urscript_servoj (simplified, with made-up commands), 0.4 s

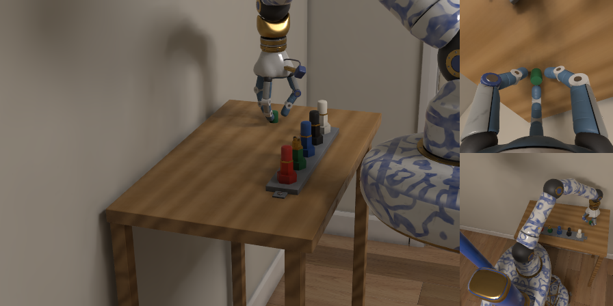R joints 17 51 -26 84 26 51 -81, 508 -303 26, 0 0 -100, 88 48 0, 33, tips 0 -25 146, 21 12 147, -21 13 147. Torso joints 510. Base. Camera -12 1306 625, 34 -86 -38, -93 -35 -3
servoj([0.3033, 0.8936, -0.4550, 1.4656, 0.4612, 0.8850, -1.4083])
rq_move(196)
set_thumb([0.000, -0.025, 0.146])
set_index([0.021, 0.012, 0.147])
set_middle([-0.021, 0.013, 0.147])
set_torso([0.510])
set_base([0.000, 0.000, 0.0000])

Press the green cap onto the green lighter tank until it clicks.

rq_move(250)
set_thumb([0.000, -0.013, 0.144])
set_index([0.009, 0.005, 0.142])
set_middle([-0.009, 0.005, 0.142])
set_base([0.000, 0.000, 0.0003])
